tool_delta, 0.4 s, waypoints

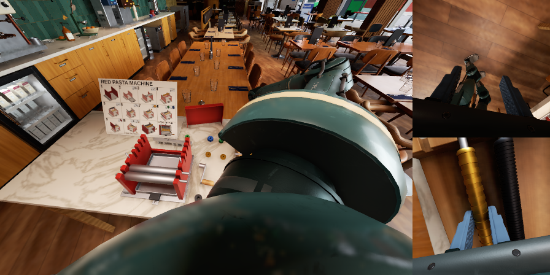R 266 530 592, 15 99 1, 2 0 -100, 23. L -432 307 -293, 1 100 1, -34 0 94, 61. Base. Head -55 46. Camera 569, 0 72 69, 100 0 0

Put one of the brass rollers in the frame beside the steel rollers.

R502500489500500500477 L499500500500500501500 B500500500 E501500
